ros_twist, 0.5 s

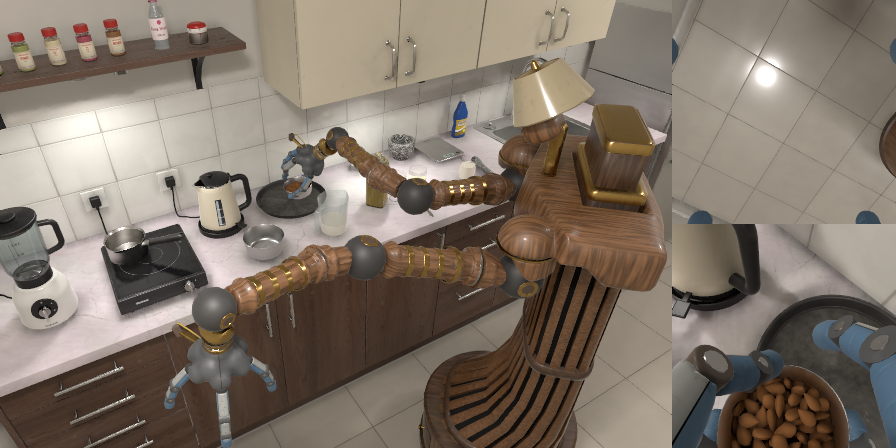R 917 -221 194, 73 -8 -68, -50 -74 -45, 74, tips 0 -14 179, 44 0 186, 5 79 186, -79 -6 185. L 715 765 226, 13 -4 -99, 50 -86 10, 195, tips 0 110 179, 110 0 179, 0 -110 179, -110 0 179. Camera 267 1360 1174, 23 -78 -58, -96 -27 -2

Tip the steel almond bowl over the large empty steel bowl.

right_twist: {linear: {x: 0.032, y: 0.229, z: -0.023}, angular: {x: -0.24, y: 0.18, z: 0.24}}
right_gripper: {position: 0.059}
right_thumb: {thumb_x: 0.000, thumb_y: 0.000, thumb_z: 0.000}
right_index: {index_x: 0.000, index_y: 0.000, index_z: 0.000}
right_middle: {middle_x: 0.000, middle_y: 0.000, middle_z: 0.000}
right_ring: {ring_x: 0.000, ring_y: 0.000, ring_z: 0.000}
left_twist: {linear: {x: 0.000, y: 0.000, z: 0.000}, angular: {x: 0.00, y: 0.00, z: 0.00}}
left_gripper: {position: 0.195}
left_thumb: {thumb_x: 0.000, thumb_y: 0.000, thumb_z: 0.000}
left_index: {index_x: 0.000, index_y: 0.000, index_z: 0.000}
left_middle: {middle_x: 0.000, middle_y: 0.000, middle_z: 0.000}
left_ring: {ring_x: 0.000, ring_y: 0.000, ring_z: 0.000}
